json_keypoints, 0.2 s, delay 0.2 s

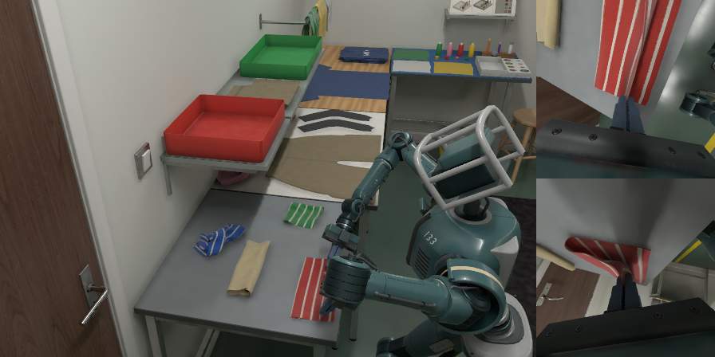R 390 -110 40, 24 77 -59, -90 -5 -44, 2. L 376 93 39, 45 -5 -89, -89 -5 -45, 2. Base. Camera 261 1128 1095, 22 -83 -51, -97 -24 -3
{"right": {"points": [360.5, -202.0, 111.0, 399.6, -109.2, 44.9, 379.9, -110.3, 35.3]}, "left": {"points": [322.6, 98.5, 146.2, 366.6, 92.1, 34.3, 386.2, 93.2, 44.0]}, "base": [0.0, 0.0, 0.000]}

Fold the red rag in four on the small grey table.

{"right": {"points": [360.3, -201.9, 109.1, 398.5, -109.1, 42.5, 380.4, -110.2, 33.7]}, "left": {"points": [322.4, 98.8, 144.0, 367.3, 92.5, 32.4, 385.1, 93.5, 41.3]}, "base": [0.1, -0.2, 0.000]}
